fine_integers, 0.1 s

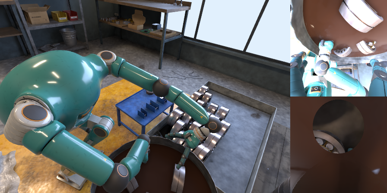R 451 46 211, 0 1 -100, -71 70 1, 44, tips 0 -31 146, 12 30 147, -12 30 147. L 607 41 444, -63 -32 -71, 46 -89 -1, 126, tips 0 86 139, 12 -85 140, -12 -85 140. Base. Camera 585 -442 1114, -22 77 -60, 95 31 5
45090,4564,21076,-12072,28981,120,4403,0,-3070,14559,1152,3043,14670,-1151,3044,14654,60661,4059,44442,26722,6590,-11053,12610,0,8613,13887,1151,-8518,14025,-1151,-8482,14018,0,0,0

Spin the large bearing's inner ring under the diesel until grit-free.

45361,4260,23026,-11877,29021,11,4353,0,-3070,14555,1152,3044,14654,-1152,3040,14649,60613,4060,44395,26722,6590,-11053,12610,0,8636,13930,1151,-8517,14032,-1152,-8520,13998,-11,11,2
